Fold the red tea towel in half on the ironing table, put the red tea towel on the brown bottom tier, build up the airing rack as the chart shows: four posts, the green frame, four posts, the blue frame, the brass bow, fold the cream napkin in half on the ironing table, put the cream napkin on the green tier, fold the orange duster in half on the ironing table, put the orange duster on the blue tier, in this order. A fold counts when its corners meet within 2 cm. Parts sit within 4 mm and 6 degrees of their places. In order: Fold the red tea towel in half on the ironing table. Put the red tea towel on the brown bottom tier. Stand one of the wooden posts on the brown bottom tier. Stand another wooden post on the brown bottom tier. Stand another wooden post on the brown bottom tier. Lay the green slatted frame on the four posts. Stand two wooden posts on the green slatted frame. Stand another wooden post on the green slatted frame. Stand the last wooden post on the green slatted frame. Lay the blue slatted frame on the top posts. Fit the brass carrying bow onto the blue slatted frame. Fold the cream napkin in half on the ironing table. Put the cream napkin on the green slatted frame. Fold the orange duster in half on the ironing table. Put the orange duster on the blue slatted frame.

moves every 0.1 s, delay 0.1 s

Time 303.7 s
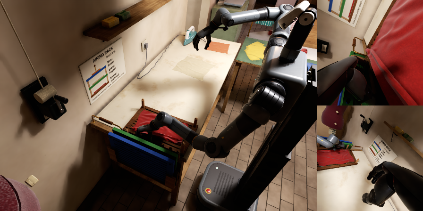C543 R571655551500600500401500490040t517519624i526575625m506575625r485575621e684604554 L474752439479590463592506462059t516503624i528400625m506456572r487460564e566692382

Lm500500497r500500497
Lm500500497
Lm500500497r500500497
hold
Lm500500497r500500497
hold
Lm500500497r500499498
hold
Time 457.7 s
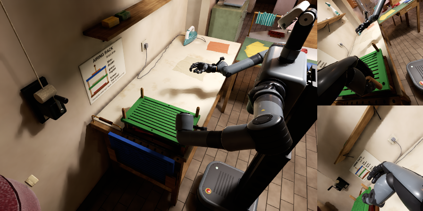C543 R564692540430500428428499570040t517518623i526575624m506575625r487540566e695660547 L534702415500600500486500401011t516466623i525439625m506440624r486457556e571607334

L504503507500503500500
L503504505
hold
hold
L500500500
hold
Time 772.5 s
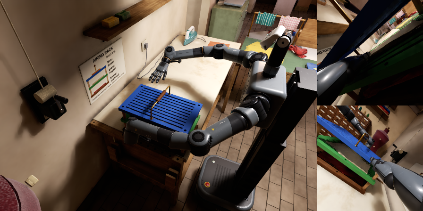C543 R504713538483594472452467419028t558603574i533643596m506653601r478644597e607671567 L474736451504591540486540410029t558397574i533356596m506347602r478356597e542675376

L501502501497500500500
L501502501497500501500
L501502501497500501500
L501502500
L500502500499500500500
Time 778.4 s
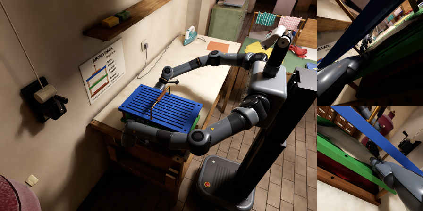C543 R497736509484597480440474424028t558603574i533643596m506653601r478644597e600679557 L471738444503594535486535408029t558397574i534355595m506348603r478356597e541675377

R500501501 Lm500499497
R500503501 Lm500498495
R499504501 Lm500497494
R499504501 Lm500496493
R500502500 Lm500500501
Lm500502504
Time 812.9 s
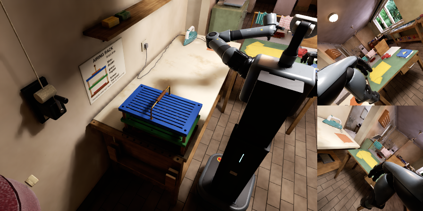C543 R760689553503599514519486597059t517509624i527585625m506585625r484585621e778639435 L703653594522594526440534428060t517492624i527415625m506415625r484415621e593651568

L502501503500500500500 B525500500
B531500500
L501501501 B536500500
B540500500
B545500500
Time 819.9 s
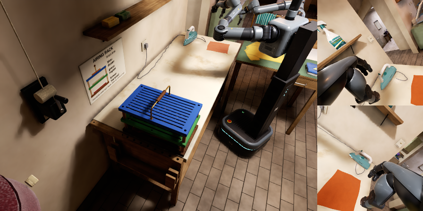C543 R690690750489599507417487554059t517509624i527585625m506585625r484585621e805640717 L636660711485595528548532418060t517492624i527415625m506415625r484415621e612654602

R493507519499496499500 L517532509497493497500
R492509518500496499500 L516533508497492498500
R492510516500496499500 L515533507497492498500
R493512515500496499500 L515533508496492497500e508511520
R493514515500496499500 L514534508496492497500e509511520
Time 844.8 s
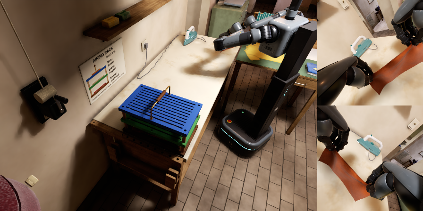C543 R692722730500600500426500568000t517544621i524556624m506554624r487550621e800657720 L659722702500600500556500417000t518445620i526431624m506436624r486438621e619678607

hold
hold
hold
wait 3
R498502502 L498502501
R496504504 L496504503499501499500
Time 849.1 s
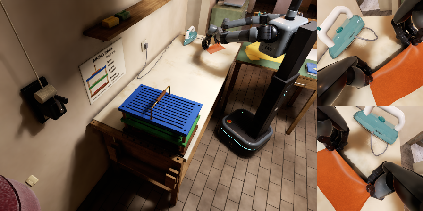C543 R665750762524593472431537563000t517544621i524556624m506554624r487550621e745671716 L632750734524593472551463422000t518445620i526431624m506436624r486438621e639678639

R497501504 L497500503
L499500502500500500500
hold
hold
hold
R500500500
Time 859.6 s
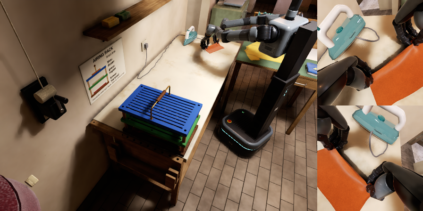C543 R664751764524593471431537562004t517540621i525560624m506561624r486560622e740671713 L630750735525593471551463423005t518453621i525432624m506432624r485431622e641677641

R497499503t500486500i501510500m500511500r499509499 L497500503t499519500r499494499
R497499503r499507499 L497499503i500498500m500498500
R496500503 L498498504
R497499503 L498498503
R498497502r500501500 L497498502
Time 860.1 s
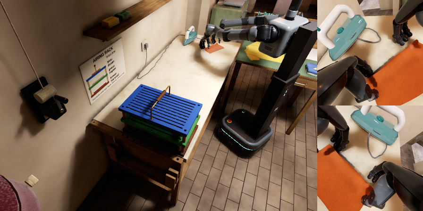C543 R662750766524593471431537562050t517513623i527580624m506580625r485579621e734671709 L629750737525593472552462423050t517486624i527420625m506420625r484420621e644676644

R499495502 L498496502
R498494502501500500500 L499494502
R498493502 L499492501501500501500
R499491500501500501500 L499490501501500502500
R500488499502500501500 L500488500501500502500
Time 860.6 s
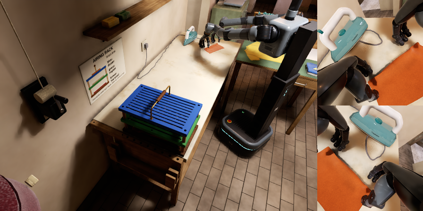C543 R661748767524593472431537563050t517513623i527580624m506580625r484580621e731670708 L628748738524593472552463423050t516487623i527420625m506420625r484419621e644675645

R503487499502500502500e524491518 L501487499502500502500
R504487497502500503500 L504487496503500502500
R506487494503500503500 L506488493503500502500e480498483
R509490490503500503500 L508490490503500503500
R512493487503500503500 L511493487503500503500
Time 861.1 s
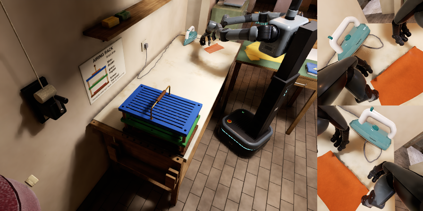C543 R662741765520595477430530564050t517513623i527580624m506580625r484580621e749665719 L629740737520595477553470421050t516487623i527420625m506420625r484419621e634674636

R513497485503500503500 L514497485503500502500
R514500484502500502500 L514500485502500501500
R512502486501500501500 L512502486501500501500
R509503489 L509503489501500501500
R506503493 L506504493
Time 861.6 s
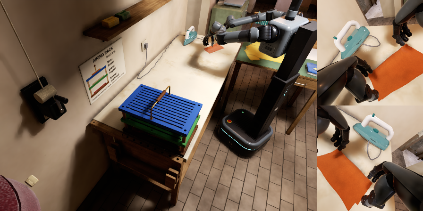C543 R669740758516597482429524566050t517513623i527580624m506580625r484580621e762665722 L636739730516597481555476420050t516487623i527420625m506420625r484419621e629676628

R504502496 L504503496
hold
hold
hold
R500503499 L500502500
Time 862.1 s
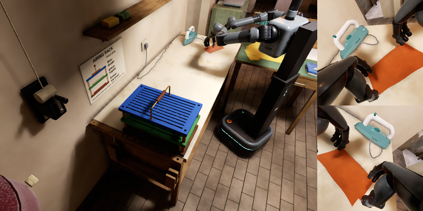C543 R671741756516597482429524566050t517513623i527580624m506580625r484580621e764665723 L637741727516597482555476420050t516487623i527420625m506420625r484419621e628677626

R500506499 L501505499
R501509499 L502509499
R501510498 L502511499
R501511498e499502499 L501511499
R500511499 L501510498
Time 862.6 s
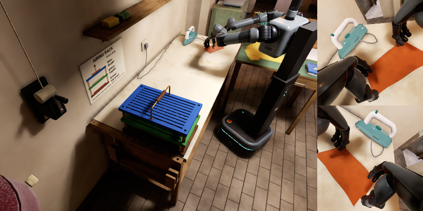C543 R671745755516597481429525566050t517513623i527580624m506580625r484580621e764667722 L638745727516597482555476420050t516487623i527420625m506420625r484419621e629679626

R500510499 L501510498
R501509498 L501509498
R501507499 L501506499
R501505499 L501504500
hold
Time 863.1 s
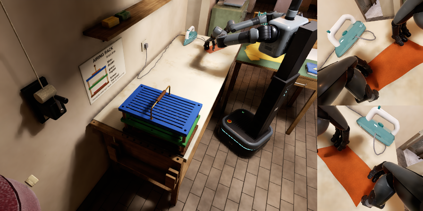C543 R671750755516597482429525566050t517513623i527580624m506580625r484580621e763669722 L638749726516597482555476420050t516487623i527420625m506420625r484419621e630681626

hold
L500500500
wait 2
R500501500 L500501500
R500502500 L500502500
R500503500 L500503499
R500503500 L500503499
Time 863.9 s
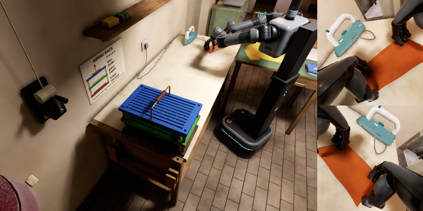C543 R671751754516597482429525566050t517513623i527580624m506580625r484580621e763669721 L639750726516597482555476420050t516487623i527420625m506420625r484419621e630682626

R500502500 L500502500
R500501500 L500502500
R500501500
R500501500 L501501500
R500502500 L500502500
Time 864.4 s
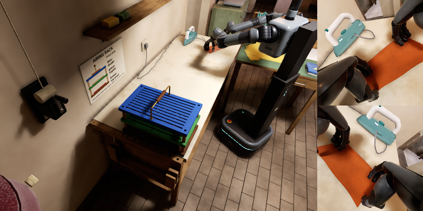C543 R671752754516597482429524566050t517513623i527580624m506580625r484580621e763670721 L638751726516597482555476420050t516487623i527420625m506420625r484419621e630682626

L500502500
Lm500499500
Rm500501500
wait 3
R500502499500500500500 L501502499
R501502499m500502501 L502502498i500499500m500498500
R502501499i500500501 L503502498
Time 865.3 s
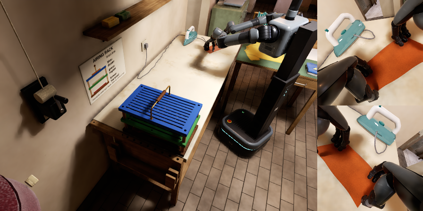C543 R671752754516597482429524566050t517513623i527580624m506579624r484580621e763670721 L639751726515597482555477420050t516487623i527420625m506420624r484419621e630682626

R502501499499499500500 L503502497499499500500m500499501
R502502499499498500500 L503502497499498499500
R503502498 L504502497
R503502498500499499500 L505502496500499500500
R503502498500498499500 L504502496500499500500i500501500m500501500
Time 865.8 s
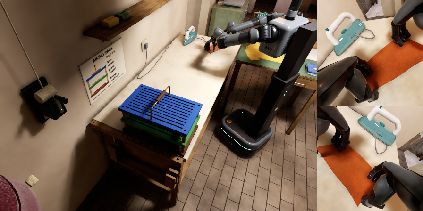C543 R672752754516597482427523564051t517513623i527580625m506581625r484580621e764670721 L640751725516597482556476421052t516487623i527419625m506419625r484419621e630683625

R503502498i500500499 L504502497499498499500
R503502499499499500500m500499500 L504502497
R504502499499499500500 L505502497499499500500
R504502498499499499500 L505502497500498500500
R503502498499498499500 L505501497
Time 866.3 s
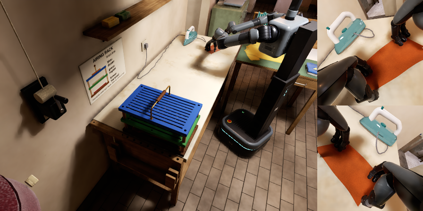C543 R673752753516597483425523563050t517513623i527580624m506581625r484580621e766670722 L642751724516597483558476422051t516487623i527420625m506419624r484419621e630683624

R503502498 L504501496499499499500
R503502498500499500500m500499500 L504502497499499499500
R503502499500499500500 L504502497500498500500
R503502499 L504502497m500501501
R503501498499498499500 L504502497499499500500
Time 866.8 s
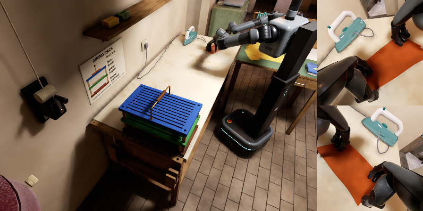C543 R674752753517597484424523561050t517513623i527580624m506580624r484580621e767670722 L644751722517597484561477424051t516487623i527420625m506420624r484419621e630684623

R503502498 L504502497499499499500
R503502499500499500500 L504502497499498499500
R503502499500499500500 L504502496
R503502498499498500500m500501500 L504502496500499500500
Ri500499501 L503501497500499500500
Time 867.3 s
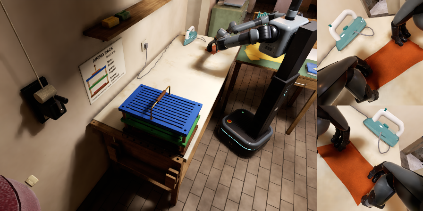C543 R675752752517597484422523559050t517513623i527580624m506579624r484580621e768669722 L646751721517597483562476426050t516487623i527420625m506421625r484419621e630685623

R502501499m500501501 L502502498
R501501500500500499500 L501502499m500499500
R501502500
hold
hold
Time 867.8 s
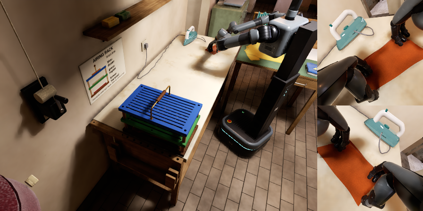C543 R676752752517597484421523557050t517513623i527580625m506580625r484580621e769669722 L647751720517597484563477426051t516487623i527420625m506420625r484419621e629685622

Ri500500499
R500502501 L500502501
L499502502m500500499
R499502502 L498501502
R498501503 L497501503m500499500
R498501504m500501500 L497501504
R497501504m500502500 L497501504i500498500
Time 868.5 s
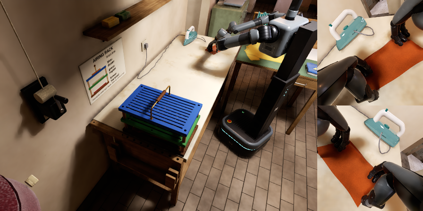C543 R675752752518597484422524557049t517513623i527579624m506579625r484580621e768669722 L646752721517597484563476426050t516487623i526422624m506420624r484419621e630685623

R497501504 L497501504i500497500
R497501504m500503500 L497501504
R497501503 L497501503i500497501m500499501
R497501503i500501501 L497501503i500497501
R497501504m500503501 L497502503
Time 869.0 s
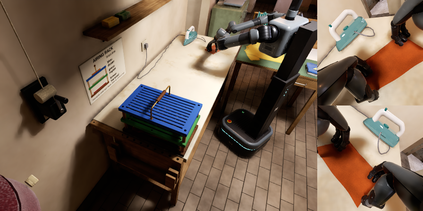C543 R674752754518597484422524557049t517513623i526579624m506579624r484580621e765670722 L645751723517597484563476426050t516487623i526421625m506421624r484419621e631685624

R496501504 L496502504i500497500
R496502504i500502500 L496502504m500498500
R497502504 L496502503i500496500
R497502503 L496502503
R497502504i500502500 L497502503
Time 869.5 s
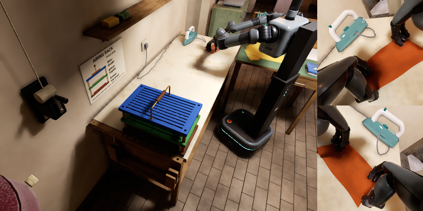C543 R672752756518597484422524557050t517513623i526579625m506580624r484580621e763670721 L643751725517597484563477426050t516487623i527420625m506420625r484419621e631684625

R497501504i500502500 L497502503
R497501504 L496502504
R497502504i500502500 L496502504
R497502503 L497502503
R498501502 L498501502
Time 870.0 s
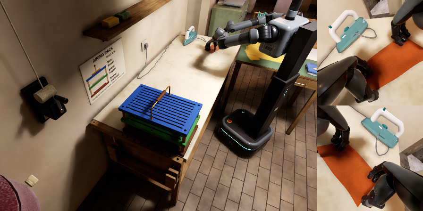C543 R671752758518597484422524557050t517513623i527580625m506580625r484580621e761670721 L642751726517597484563477426051t516487623i527420625m506420625r484419621e632684627

hold
R499502501 L499502501
hold
Ri500501500
hold
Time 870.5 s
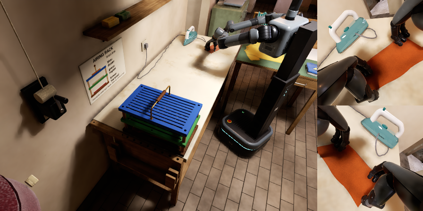C543 R670752758518597484422524557050t517513623i527580625m506580625r484580621e760670721 L642751727517597484563477426051t516487623i527420625m506420625r484419621e632684627

hold
R500498500t500505500i500495500m500496500r500495500 L499498500t500495500i500504500m500505500r500505500
R500494500m500495500 L499494500i500505500
R500489501t500505500r500495500 L500489501t500495500m500505500
R500485500501500501500t500504500i500495500m500495500r500495500 L500485501501500500500t500496500i499505500m500505500r500505500
R499483500502502503500t500503500m500496500 L499484501502501502500t500496500i500504500
R498485502504503504500t500501500i500499500m500499500 L496485502504503504500t500498500i500502500m500501500
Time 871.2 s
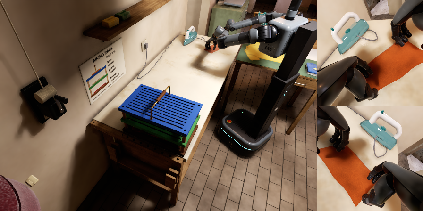C543 R670747758517597485422522558038t517519623i526574625m506574625r485574621e763668722 L641746727517597485563477426039t517481624i526426625m506426625r485426621e630682626

R496488504504503504500t500509499i500495499m500497499 L493488505504504504500t501491499i500506499m500503500
R494490504503503504500t499500500i500499500m500499500 L491491507504503504500t500499500i500502500m500501500
R493492506503502504500t500506499i500495499m500497499 L490493508503502504500t501494499i500504499m500503499
R494494506504502503500t500497501i500501501m500500501 L489494508503502503500t500503500i500498500m500499500
R493495506503502503500i500501500m500501500 L489494509503503503500
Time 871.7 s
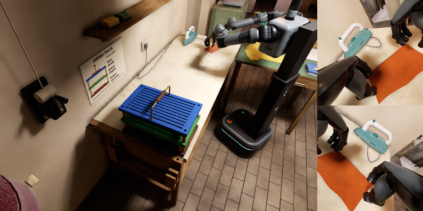C543 R667741761509599490423513563031t517523623i526571624m506571624r485572621e765667722 L637741730509599490560487421030t517476623i526430625m506429624r485428621e629681626

R493495506503502503500t500497501 L489495509503502503500
R493496506502502503500i500501500 L490497508503502502500
R494498504502501502500 L491499506502502502500
R495499503502501501500 L493499505
R497499502501501501500 L495500504501500501500
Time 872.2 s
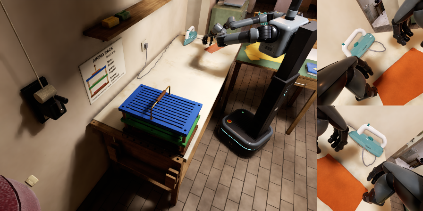C543 R664739764504600495425506566034t517521624i526572625m506572624r485572621e763668722 L631739735504600495557493418034t517478623i526428624m506428625r485428621e629679627

hold
R500500501
hold
hold
hold
hold
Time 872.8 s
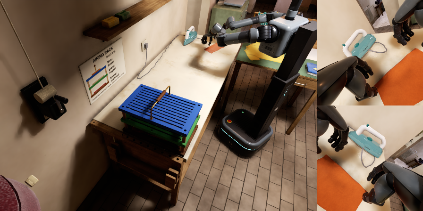C543 R663739765503600496426505567034t517521624i526572625m506572624r485572621e763668722 L630739736504600496557494418034t517478623i526428624m506428625r485428621e630679628

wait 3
R500502500t500504500i500496500m500496500r500496500 L499501501501500500500t500496500i500504500m500504500r500504500
R499504501501500501500t500507499i500496499m500499500 L498504502501500501500t500494500i500503500m500502500
R498507502t500503500i500498500m500499500r500499500 L498507502501500501500t500499500i500501500r500501500
R498509503501500501500t500503499i500498500m500499500r500499500 L498508502501500501500t500498500i500501500m500501500r500501500
R498509502502500501500t501508498i500495499m500497499 L498508502502500501500t501490498i500506499m500504499e501501501
R499509501502500502500t500501500i500499500m500501500 L498509502502500502500t500499500i500501500m500501500
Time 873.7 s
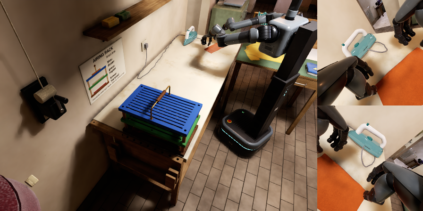C543 R662742766502600497426503567027t517526623i525569625m506571624r485569621e762670721 L629741737502600497557496418028t517475623i526431624m506430625r485430621e631681628

R500509500t500505499i500498499m500499500 L499509501t500493498i500504499m500503499
R500510500501500501500t499495501i500503501m500499501 L501510500501500501500t499505502i500498501m500499501
R500510500e498503499 L500510500t499504501
R500510500501500501500e499502499 L500510499501500500500
R500508500 L500508499501500501500i500499500
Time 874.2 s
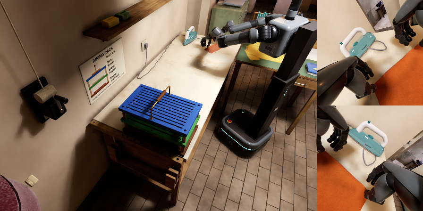C543 R662747767500600500426500567025t516527623i525568625m506568625r485568621e761673720 L628747738500600500558500418024t517473623i525433625m506432625r485431621e632683628

R500508499 L500507500501500501500
R500505500 L500506500
R500504500 L500504500
R500502500
hold
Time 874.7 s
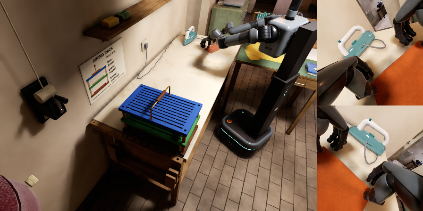C543 R662751766500600500426499567026t516526623i525568625m506568625r485568621e760675719 L628751738499600501558501418026t516474623i525432625m506432625r485431621e633684628

R500499500501500501500
hold
R501500500500500500500
hold
R500500500
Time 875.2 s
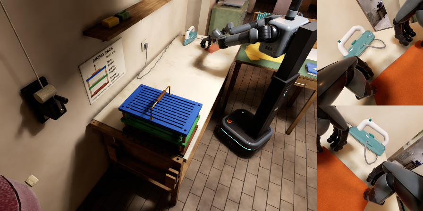C543 R662751767499600501426498567026t516526623i525568625m506568625r485568621e761675719 L628750738499600501558501418026t516474623i525432625m506432625r485431621e633684628

L500501500
R500503499501500501500 L500503499501500501500
R500506499 L501506499502500501500
R501508500 L500507500
R500507500 L500507500
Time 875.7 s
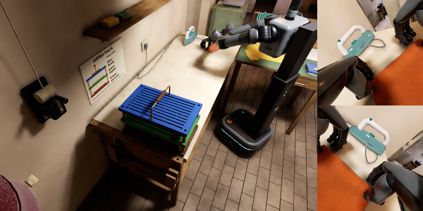C543 R662752766498600502426497567026t516526623i525568625m506568625r485568621e761676719 L629752738499600503558503418026t516474623i525432625m506432625r485431621e633685627

R500506500 L500506500
R500504500 L500506499t501500500
L500505500
Rt501500501 L499504500t501501501
Rt501499501 Lt501502501
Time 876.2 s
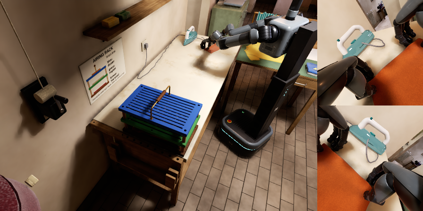C543 R662754766498600502426497567025t516526623i525568625m506568625r485568621e760677718 L629753738499600503557503418025t516473623i525432625m506432625r485431621e634686628

hold
Rt502499500 L500504500t502502501
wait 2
L500504500t502503500
R500504499 L501503499
R501503498 L502503498
R502503497t502499501 L503503497
R503503497 L504503496
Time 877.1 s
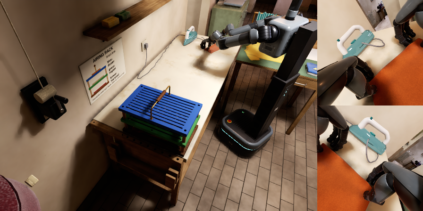C543 R662754766498600502426497567025t517526623i525568625m506568625r485568621e761677718 L629753737499600503557503418025t517474623i525432625m506432625r485431621e634686627

R503503497 L504503495t500504501
R503503496t501496501 L504503495
R503503496 L503503496
L503503497t499505501
R502503499t500495501 L502503497
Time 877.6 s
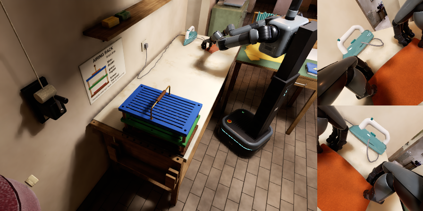C543 R663754765498600502426497567023t518528624i525568625m506568625r485568621e763677719 L631753735499600503558503418025t518473623i525432625m506432625r485431621e633687625

R502503499t500494501 L501503497
Lt499505501
Rt499493501 Lt499506501
hold
Rt499494500 L500504499
Rt499494500 Lt499505501
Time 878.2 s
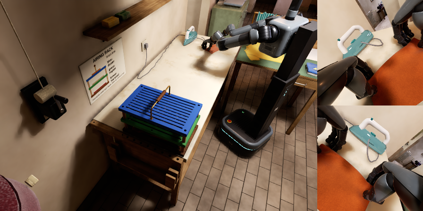C543 R663754764498600502426497567025t518526624i525568625m506568625r485568621e763677719 L631753735499600503558503418026t517474624i525432625m506432625r485431621e633687625

hold
Rt499495501 Lt499505501
Rt499496501
Rt499502501i500495500m500495500r500496500 Lt499498500i500504500m500505499r500504500
R500504501499500499500t499505500 L499504500499500500500t500496500i500505500m500506500
R499505502t500505500i499494500m500494500r500496500 L498505501498500499500t500495500r500504500
R498505503499500499500t500507500i499494500m500494500r500496500 L496505502498500499500t500495500i500505500m500505500r500504500
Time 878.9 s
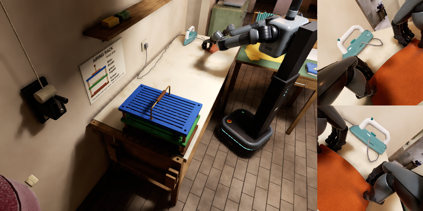C543 R663754764498600501426498567023t517525624i525565625m506565625r486566621e763677719 L632753735499600502557503418022t517473624i525435625m506435625r486434621e633687625

R497504504499500498500t500502500i499494500m500494500r500496500 L496505503t500494500i500505500m500506500r500504500
R497505504i499494500m500494500r500496500 L496505504499500499500t500494500i500505500m500506500r500504500
R497505503t500500499i499494499m500494499r500496500 L496505503498500499500t500498499i499505500m500506500r500504500
R498505503499500499500i499493499m500494499r500496500 L497505503i499505500m500506500r500504500
R498505503i499494500m500494500r500496500 L497505503i499506500m500506500r500504500
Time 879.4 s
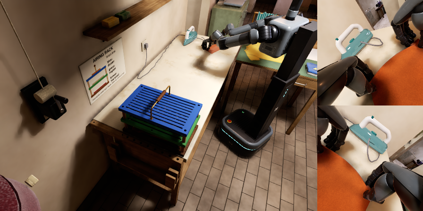C543 R662754765500600500425500567014t516525624i524556625m506556625r486560621e760676718 L631753736501600500557499418011t516470624i524442625m506443625r486440621e634686627

R498504503r500495500 Li499506500m500506500r500504500
R499505502i500495499m500495500r500495500 Lt501498500i499506500m500506500r500504500
Rt501508499m500499499r501493500 L498505500499500500500t501496500m500502499r500505500
Rt502519496i499491497m500497498r501493500 Lt502485496i499508496m500504497r501508500
Rt503529491i499487494m500494496 L499505500t503473491i499513494m500507496
